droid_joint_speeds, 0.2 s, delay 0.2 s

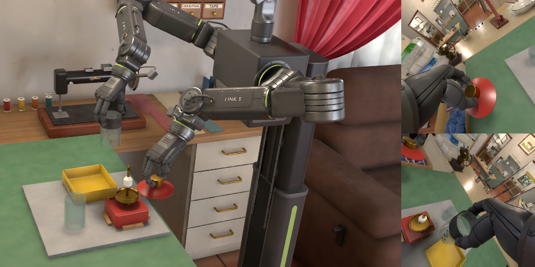R joints 115 28 -111 113 72 -53 65, 497 1 1149, 1 0 -100, 87 49 1, 52, tips 13 7 104, 20 72 105, 5 71 105, -8 36 48, -18 35 43. L joints 142 66 -147 130 61 -66 87, 467 302 1123, 0 0 -100, -94 -34 0, 25, tips 13 -21 104, 20 -59 105, 6 -57 106, -9 -36 47, -18 -35 43. Torso joints 829. Base. Camera 906 1367 1793, -41 -81 -42, -91 40 11

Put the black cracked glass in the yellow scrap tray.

[-0.32, 0.25, -0.23, -0.05, -0.41, 0.31, -0.09, 0.54, 0.004, -0.013, 0.005, 0.000, 0.000, 0.000, 0.000, 0.006, 0.000, 0.000, 0.000, 0.000, 0.000, 0.000, 0.000, -0.01, -0.01, 0.00, -0.01, 0.00, 0.01, 0.00, 0.88, 0.000, 0.000, 0.000, 0.000, 0.000, 0.000, 0.000, 0.000, 0.000, 0.000, 0.000, 0.000, 0.000, 0.000, 0.000, 0.001, 0.000, 0.000, 0.00]
